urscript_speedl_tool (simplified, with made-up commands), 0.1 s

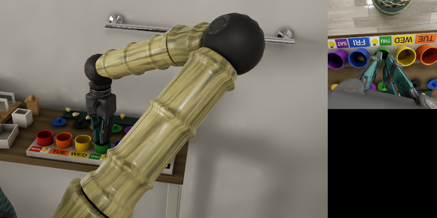R -167 639 955, 0 100 1, -88 -1 47, 14. Camera 714, 2 49 87, 100 -5 0

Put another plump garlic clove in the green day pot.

speedl(in_tool([0.000, -0.003, 0.010, 0.00, 0.00, 0.00]), a=5)
rq_move(229)
